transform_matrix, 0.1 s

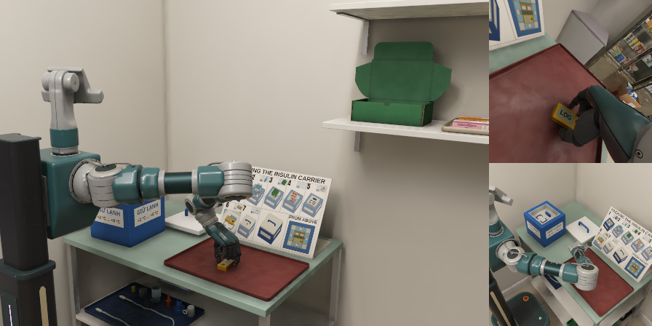R 420 -313 24, 0 0 -100, 8 -100 0, 29, tips 15 17 124, 15 77 126, 6 43 75, -10 40 66, -22 40 59. Base. Camera -716 -1089 677, 83 52 -22, 54 -84 2
matrix: 0.997 0.082 -0.004 0.420 0.082 -0.997 -0.002 -0.313 -0.004 0.002 -1.000 0.024; gripper: 0.029; thumb: 0.015 0.017 0.124; index: 0.015 0.077 0.126; middle: 0.006 0.043 0.075; ring: -0.010 0.040 0.066; little: -0.022 0.040 0.059
base: 0.000 0.000 0.000

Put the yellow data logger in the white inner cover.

matrix: 0.997 0.082 -0.005 0.420 0.082 -0.997 -0.001 -0.313 -0.005 0.001 -1.000 0.021; thumb: 0.015 0.016 0.124; middle: 0.006 0.044 0.074
